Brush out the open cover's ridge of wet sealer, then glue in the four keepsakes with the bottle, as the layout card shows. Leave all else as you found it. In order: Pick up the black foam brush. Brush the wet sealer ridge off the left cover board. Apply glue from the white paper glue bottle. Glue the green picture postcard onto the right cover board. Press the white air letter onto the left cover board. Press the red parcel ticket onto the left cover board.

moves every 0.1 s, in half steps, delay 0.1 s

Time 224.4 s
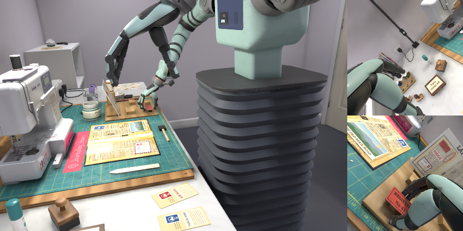C521 R468600546500600500404500471040t512513604i518566605m503565605e518509604 L490523361500600500597500523081t513510603i518411604m503411605e583471346

Rt500505500i500495500m500495500
Rt500504500i500496500m500496500
Rt500501500i500499500m500499500
Rt500501500i500499500m500499500
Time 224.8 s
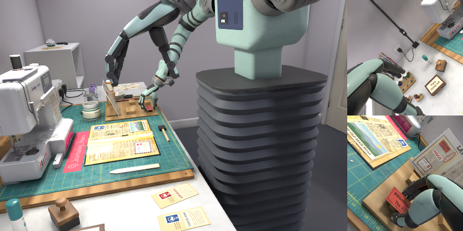C521 R468600546500600500404500471030t513518604i518560605m503560605e518509604 L490523361500600500597500523081t513510603i518411604m503411605e583471346

Ri500499500
hold
Rt500501500i500499500
hold
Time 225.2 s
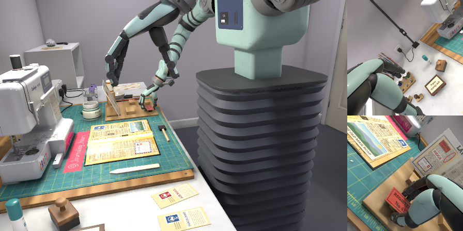C521 R468600546500600500404500471028t513519604i518559605m503559605e518509604 L490523361500600500597500523081t513510603i518411604m503411605e583471346

hold
R502486502
R502472500
R500462494
R495456486
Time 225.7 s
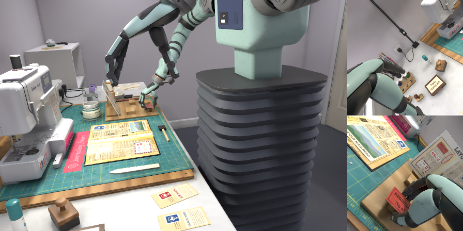C521 R468597546500600500404500471028t513519604i518559605m503559605e518507604 L490523361500600500597500523081t513510603i518411604m503411605e583471346

R477468466
R458484445
R444492428e445542460
R441494416e440548450
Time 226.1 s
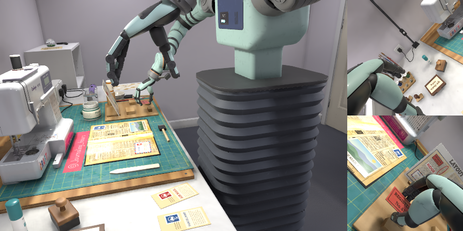C521 R463591539500600500404500471028t513519604i518559605m503559605e513507602 L490523361500600500597500523081t513510603i518411604m503411605e583471346

R447496408e443554442
R456498403e447556436
R466500400500502502500e452554429
R472502400e456552421
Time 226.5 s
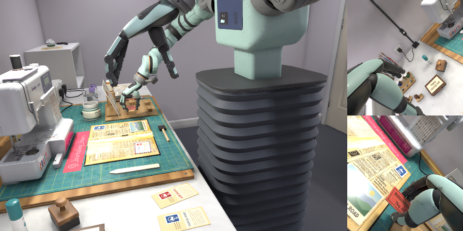C521 R451591519501600500404501471028t513519604i518559605m503559605e500518589 L489523361500600500597500523081t513510603i518411604m503411605e583472346

R476502398500502502500e459548417
R480504397498502500500e463544413
R480502397498502500500e469536408
R478502397e472530402
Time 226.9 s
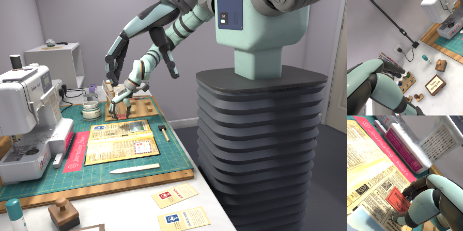C521 R445592496500600500404500473028t513519604i518559605m503559605e491529571 L490523361500600500597500523081t513510603i518411604m503411605e583472346

R480502397500502502500e474524400
R480504399500504502500e478516397
R478504399e484508395
R478502399498502500500e488500391
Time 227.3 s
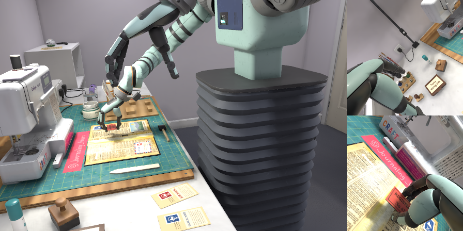C521 R440594472500600500403500475028t513519604i518559605m503559605e485534549 L490524361500600500597500523081t513510603i518411604m503411605e583472346

R480502401e493494390
R481502409498502502500e498488396
R485500433
R491500457
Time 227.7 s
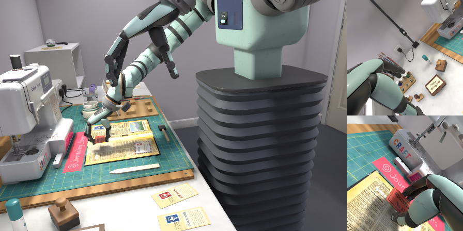C521 R436595450501600500403501476028t513519604i518559605m503559605e483533525 L490523361500600500597500523081t513510603i518411604m503411605e583472346

R494498480
hold
hold
R502496502500502500500
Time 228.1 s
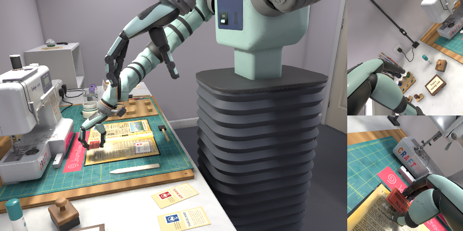C521 R434595444500600500403500476028t513519604i518559605m503559605e484532517 L490523361500600500597500523081t513510603i518411604m503411605e583472346

hold
hold
R500512500
R498526500500502500500
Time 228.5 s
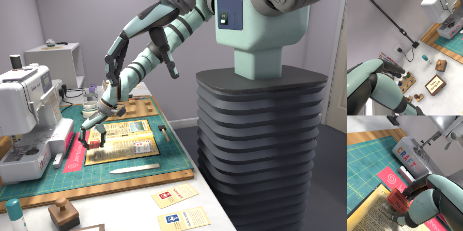C521 R434595444500600500403500477028t513519604i518559605m503559605e484532517 L490523361500600500597500523081t513510603i518411604m503411605e583472346

R498526500
R500520500
R502510502
hold
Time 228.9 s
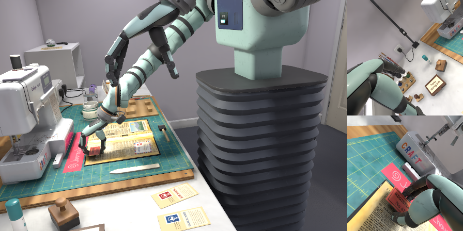C521 R434601443500600500402500478028t513519604i518559605m503559605e486532513 L490523361500600500597500523081t513510603i518411604m503411605e583472346

hold
hold
hold
Rt500497500i500503500m500503500
Rt500494500i500506500m500506500
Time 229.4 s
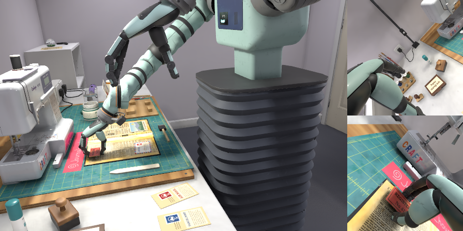C521 R434602443500600500402500478028t513519604i518559605m503559605e486533513 L490523361500600500597500523081t513510603i518411604m503411605e583472346

Rt500495500
hold
hold
hold
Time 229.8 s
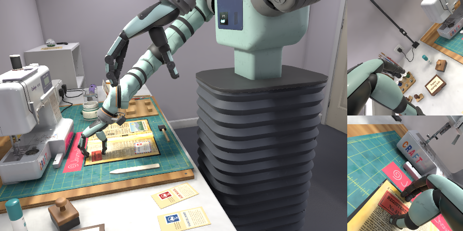C521 R434602443500600500402500478039t513514604i518565605m503565605e486533513 L490523361500600500597500523081t513510603i518411604m503411605e583472346

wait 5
R502490502
R502484502
R500486502
hold
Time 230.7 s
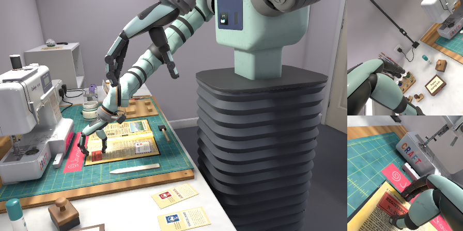C521 R434600443500600500402500478039t513514604i518565605m503565605e486532514 L490523361500600500597500523081t513510603i518411604m503411605e583472346

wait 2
Rt500506500i500494500m500494500
Rt500512500i500489500m500489500
Rt500512500i500488500m500488500
Rt500502500i500499500m500500499
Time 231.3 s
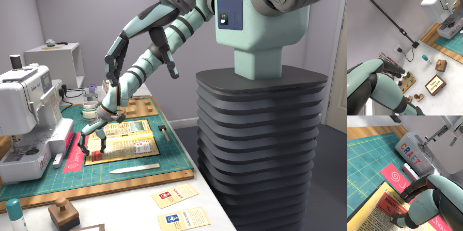C521 R434600443500600500402500478029t513519604i518560606m503560605e486532514 L490523361500600500597500523081t513510603i518411604m503411605e583472346

Rt501500500i500498500m500498500
Rt500499500i500498500m500499500
hold
Rt500502500m500498500
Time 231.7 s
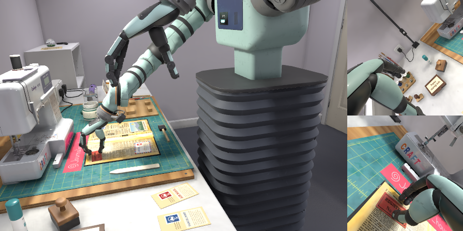C521 R434600443500600500402500478020t513523605i518554606m503555605e486532514 L490523361500600500597500523081t513510603i518411604m503411605e583472346

Ri500498500
hold
R502498504t500501500
R504502504t500502500i500501500m500499500
R506504502i500501500
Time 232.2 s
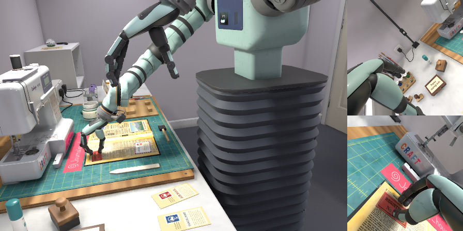C521 R434600443500600500402500478015t513525605i518551606m503553605e486532514 L490523361500600500597500523081t513510603i518411604m503411605e583472346

R506504502
R504504504
R504504504
R504502504
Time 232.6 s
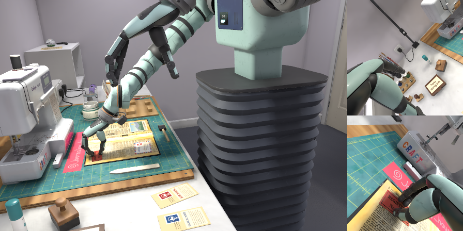C521 R434601443500600500402500478014t513527605i518552606m503553605e486533514 L490523361500600500597500523081t513510603i518411604m503411605e583472346

hold
Rt499500500
hold
Rt499499500i500499499
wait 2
R502480504t499492500i500506500m500506500
R505458510t499485500i500512501m500513500
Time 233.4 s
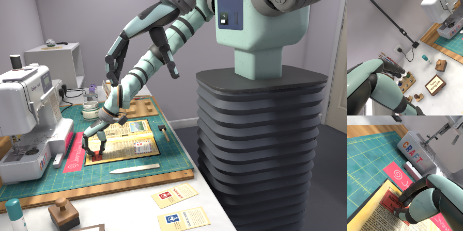C521 R435601443500600500402500478013t513527604i517552605m503553605e486533514 L490523361500600500597500523081t513510603i518411604m503411605e583472346

R514442527t500483500i500516501m500516500e484498549
R528438546t501483500i500518500m500517500e485502571
R539444569t501483500i500518500m500517500e495510589
R549456584t500484500i500518500m500517500e506514598
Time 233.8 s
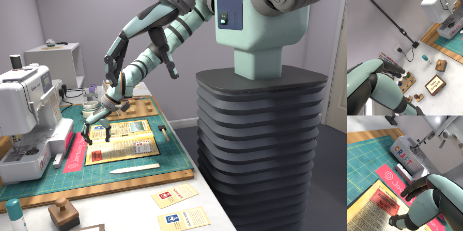C521 R438591448500600500402500478046t512510605i518568606m503569605e484533525 L489524361500600500597500523081t513510603i518411604m503411605e583472346

R551460588t500484499i500513500m500516500e512512597
R551462590i500509498e517506595
R551462590e521500593
R551462590e523494590
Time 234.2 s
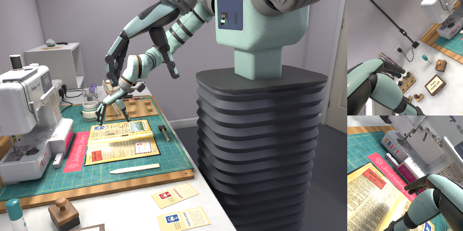C521 R448582467499600499402499478081t513491604i518587605m503588606e486536547 L490523361500600500597500523081t513510603i518411604m503411605e583472346

R551462590
R551462588
R551464586
R546466581
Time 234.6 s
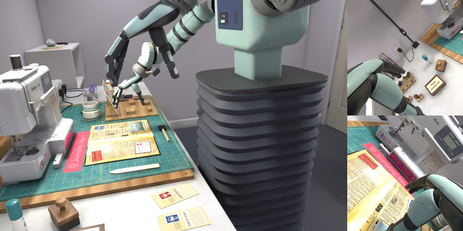C521 R459573487500600499402499478081t513489603i518589604m503590606e492534567 L490523361500600500597500523081t513510603i518411604m503411605e584472346

R535474563
R523482542e513472543
R514490523500498500500e506480522
R505496508
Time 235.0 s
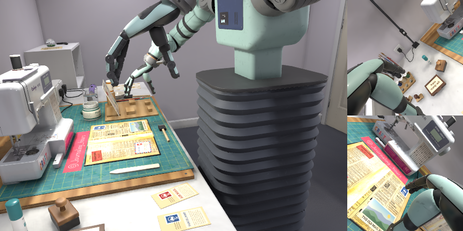C521 R467568500500600500402500478081t513489603i518589604m503590606e498528580 L490523361500600500597500523081t513510603i518411604m503411605e583471346

hold
hold
hold
hold
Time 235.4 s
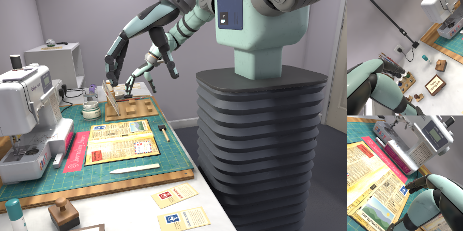C521 R467568501500600500403500477081t513489603i518589604m503590606e498527581 L490523361500600500597500523081t513510603i518411604m503411605e583471346

hold
hold
hold
hold
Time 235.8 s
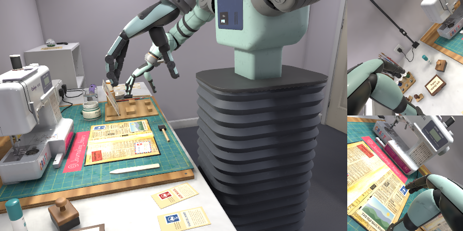C521 R467568501500600500403500477081t513489603i518589604m503590606e498527581 L490523361500600500597500523081t513510603i518411604m503411605e583471346

hold
hold
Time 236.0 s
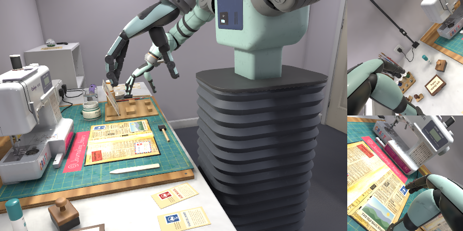C521 R467568501500600500403500477081t513489603i518589604m503590606e498527581 L490523361500600500597500523081t513510603i518411604m503411605e583471346

hold
hold
hold
hold
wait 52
done
